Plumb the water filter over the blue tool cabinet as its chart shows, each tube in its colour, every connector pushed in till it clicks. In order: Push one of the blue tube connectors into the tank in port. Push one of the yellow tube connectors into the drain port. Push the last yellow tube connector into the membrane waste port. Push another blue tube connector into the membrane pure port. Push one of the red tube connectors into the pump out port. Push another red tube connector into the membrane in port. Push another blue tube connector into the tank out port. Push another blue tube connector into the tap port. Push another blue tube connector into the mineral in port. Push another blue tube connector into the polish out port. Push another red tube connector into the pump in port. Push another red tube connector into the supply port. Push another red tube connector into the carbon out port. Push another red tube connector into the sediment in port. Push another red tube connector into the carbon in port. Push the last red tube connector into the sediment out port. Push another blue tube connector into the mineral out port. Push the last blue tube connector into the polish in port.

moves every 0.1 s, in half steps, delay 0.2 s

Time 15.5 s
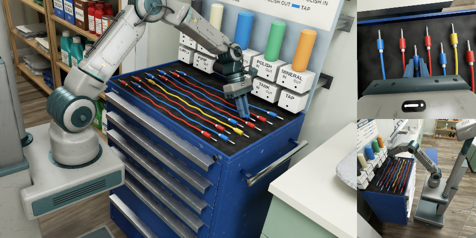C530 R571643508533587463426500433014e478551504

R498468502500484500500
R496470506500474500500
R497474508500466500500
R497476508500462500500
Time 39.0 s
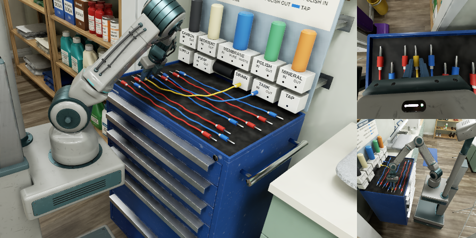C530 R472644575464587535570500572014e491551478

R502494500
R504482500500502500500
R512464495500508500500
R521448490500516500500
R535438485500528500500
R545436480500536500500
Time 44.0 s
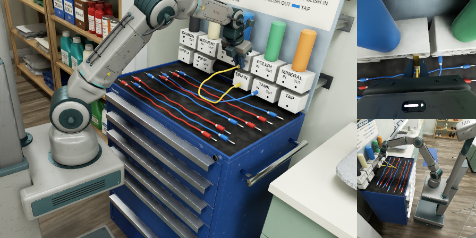C530 R570616559535588533567500426014e486547481

R504500504502500498515
R502498502
R498492498
R489480491
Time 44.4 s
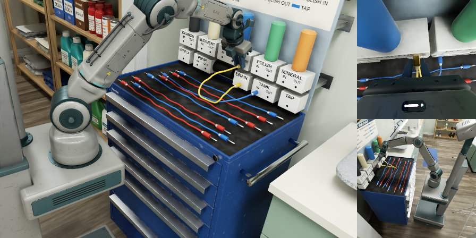C530 R570616560536587533567500426029e486547481

R479466488502498500500
R471460488502494500500
R458468495500484500500
R444480506500476500500
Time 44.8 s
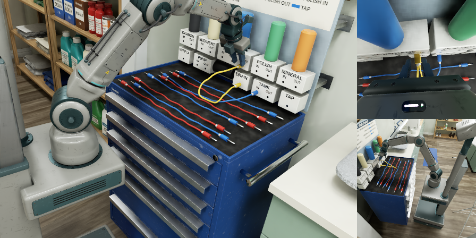C530 R566610558536587535569501427029e482543478

R435496519500468500500
R432508523500464500500
R432518527500462500500
R434524527500460500500
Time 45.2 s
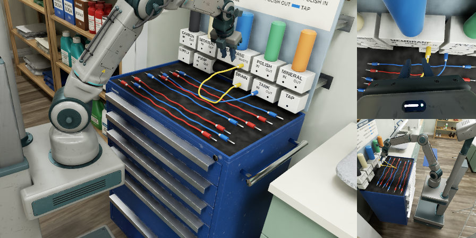C530 R554608561528587541583500444029e477540474

R436526527500460502500
R436528527500462502500
R434528527500462500500
R434528527500462500500
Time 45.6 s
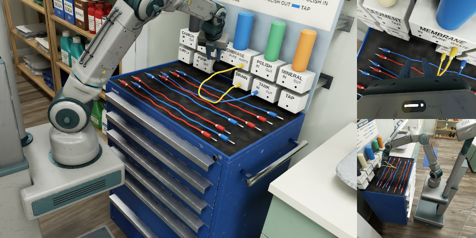C530 R538614567513587548596500472029e479540471

R434528527500462500500e525516492
R436530529500462502500e530520496
R436530527500462502500
R434528529502460500500
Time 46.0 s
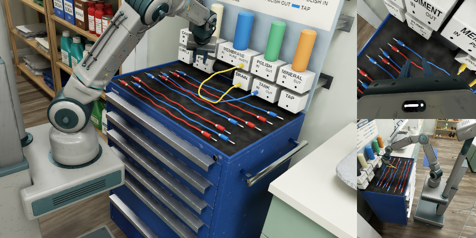C530 R524620573500587550600501500029e483543470

R434528529502460500500
R436528529500462500500
R436528531500462500500
R434528531500462500500
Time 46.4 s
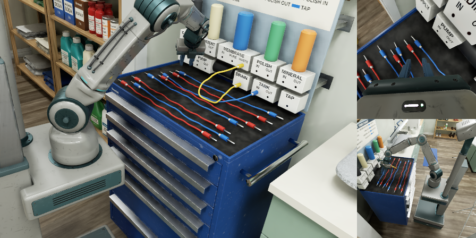C530 R512625578488587549597500524029e488547473

R438526529500464502500
R444524526500466502500
R457518519500474500500
R473512512500484500500
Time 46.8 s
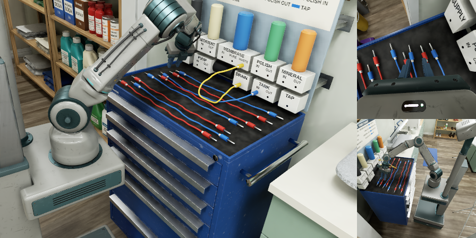C530 R500631585475586544587501549029e494553478

R486506505
R496502502500498500500
hold
hold
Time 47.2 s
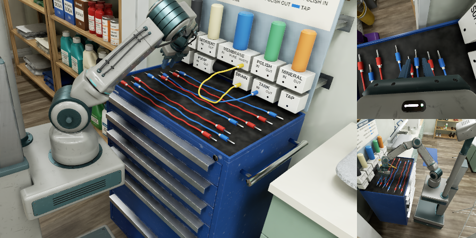C530 R496633587472587541583500556029e495555480

R511510487500500500485
R520522474500498500500
R523532466
R522536470500498500500
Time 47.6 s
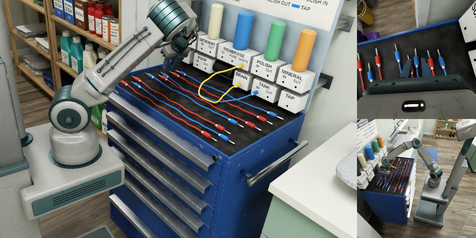C530 R498636583471587541583500556014e496555479

R515534483
R510530495
R508520505
R513508509
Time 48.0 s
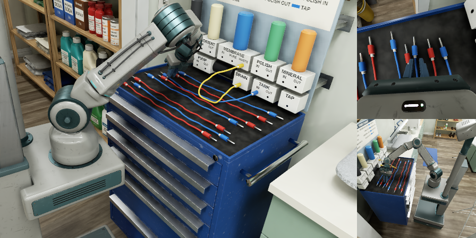C530 R501642580471587541582500557014e499558477

R509492507
R500478506500500500515
R487470517
R478470528
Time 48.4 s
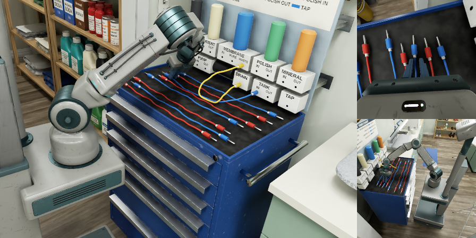C530 R502640582471587541582500557029e499559478

R474476530
R480484524
R489494513
hold
